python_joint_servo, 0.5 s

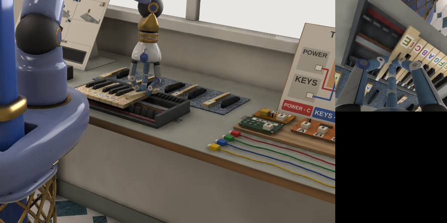R joints -13 32 -49 125 31 43 -133, 357 -175 69, -10 0 -99, 24 97 -2, 6, tips 0 -15 146, 5 7 143, -6 7 143. Torso joints 516. Base. Camera -1140 -750 611, 89 29 -35, 33 -94 5
arm.servo_j([-0.229, 0.555, -0.860, 2.182, 0.538, 0.746, -2.321])
arm.gripper.move(0.006)
arm.move_thumb(0.000, -0.015, 0.146)
arm.move_index(0.005, 0.007, 0.143)
arm.move_middle(-0.006, 0.007, 0.143)
torso.move(0.516)
base.move(0.000, 0.000, 0.000)

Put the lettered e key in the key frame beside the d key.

arm.servo_j([-0.201, 0.580, -0.822, 2.187, 0.569, 0.714, -2.342])
arm.gripper.move(0.011)
arm.move_thumb(0.000, 0.007, 0.133)
arm.move_index(-0.014, -0.008, 0.127)
arm.move_middle(0.014, -0.008, 0.127)
